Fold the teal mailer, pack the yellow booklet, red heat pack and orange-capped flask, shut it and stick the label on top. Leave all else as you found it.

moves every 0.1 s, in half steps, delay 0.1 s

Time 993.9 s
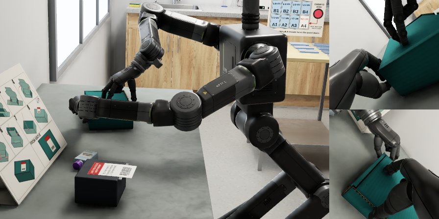C517 R469630706491600496410490457095t515492624i524602625m506601625r490540566l479540559e492563795 L438642690483583554525556421007t515464624i523442626m507442625r490460566l479461559e525613633

R503446507500500500500e512464511 L500476451498498499500t500514500i500486500m500486500
R502430518499502502500m500502500 L504468439498496499500
R500432544499504502500 L518456434496488499500
R501446572500508500500m499503499 L534448438492480497500
R500460596501510498500 L552436444489468495500
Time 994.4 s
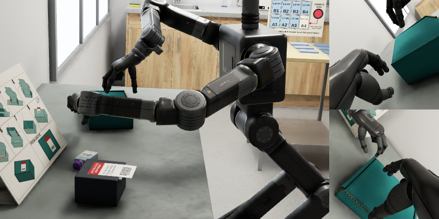C517 R469618711490599496410489458095t515492624i524602625m506601626r490540566l479540559e495556800 L440635677480584551530554422034t515477624i523429626m507428625r490460566l479461559e528610627

R502468607501510498500e542490596 L566428449489462492500e588456393
R502472614500510497500e551496600 L576430451487460488500
R502476614501508496500e557504602 L581438455486462485500
R508484613501502491500e561520600 L586452456486464478500
R514490611500496486500e568528598 L589462458485468472500
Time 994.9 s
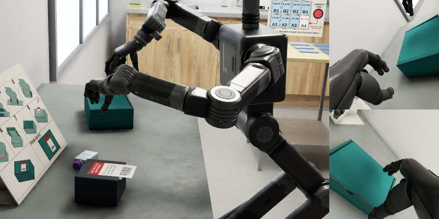C517 R469611740493600497406493465095t515492624i524602625m506602625r490540566l479540559e509556829 L458619663476592532561540431035t515478624i523429626m507428625r490460566l479461559e553596600

R521498608501488478500e573536594 L595478457486474465500
R529506607500482473500e578542587 L599490460487478459500
R536516604499474467500e577542575 L602498460487478456500
R541522601499468463500e571544563 L602500460488480455500
R544526600500464458500 L603502458488480455500
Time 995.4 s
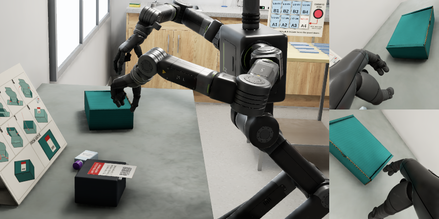C517 R477613766517599497414513450095t515492624i524602625m506602625r490540566l479540559e528566849 L483617653502598518582509443035t515478624i523428626m507428625r490460566l479461559e568585593

R546528597500464458500 L603504458488480455500
R538522578499468467500 L602504457486482454500
R528518557499476474500 L601504459488482455500
R515508530500486486500 L583504466491484461500
L560502474494488471500
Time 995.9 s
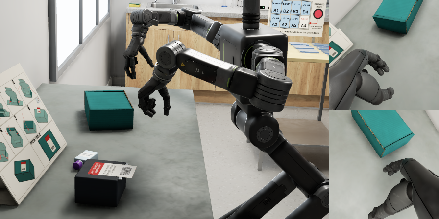C517 R486618783541591503434532432095t515492624i524602625m506602625r490540566l479540559e535573855 L508618643534593512587474458035t515478624i523428626m507428625r490460566l479461559e580582590

R502500501 L532500486496496482500
hold
hold
L500498500500500500500
R500498500
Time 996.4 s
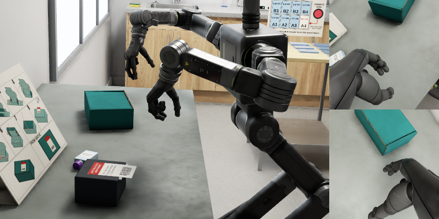C517 R486618784541591504434533432095t515492624i524602625m506602625r490540566l479540559e535573855 L512618641540591511586467460035t515478624i523428626m507428625r490460566l479461559e581582590

hold
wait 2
R498500499 L500500500
L498500499
hold
R500498500 L500500500
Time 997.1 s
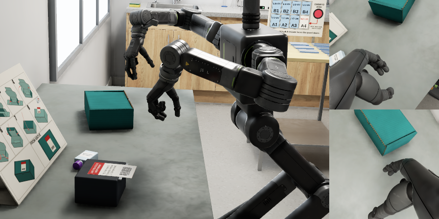C517 R486619783541591504434533432095t515492624i524602625m506602625r490540566l479540559e535572854 L512618641540591511586467461035t515478624i523428626m507428625r490460566l479461559e581582590

hold
hold
B499503501
B497510502
B494522504
B491534507
